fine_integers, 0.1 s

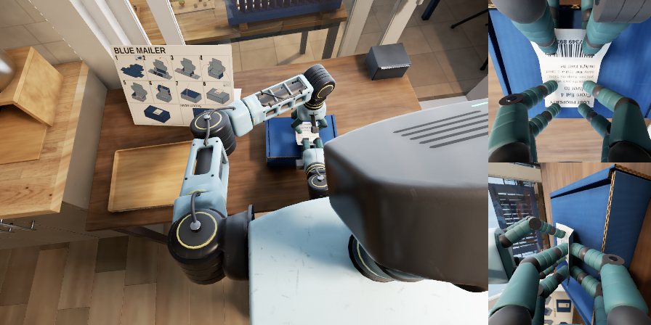R 411 -12 105, 86 -3 -50, -50 1 -86, 0, tips 19 -5 130, 19 7 130, -19 6 130, -19 -6 130. L 486 -13 95, 2 0 -100, 3 100 0, 32, tips 19 25 130, 19 -23 130, -19 -21 130, -19 20 130. Base. Camera 29 130 859, 40 9 -91, -1 -99 -10
41099,-1157,10452,-15681,16147,-9287,0,1865,-493,13031,1857,685,12956,-1857,593,13029,-1857,-576,13035,48595,-1339,9493,435,31229,18,3208,1866,2481,13017,1857,-2347,13013,-1857,-2058,12976,-1857,2022,12990,0,0,0

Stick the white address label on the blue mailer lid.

41007,-1090,10670,-15697,16033,-9252,0,1864,137,12725,1857,-19,12655,-1857,-441,12524,-1857,611,12390,48507,-1321,8725,434,31158,-51,1708,1866,1952,12977,1857,-1511,12857,-1857,-1458,12873,-1857,1492,12862,-20,-10,0
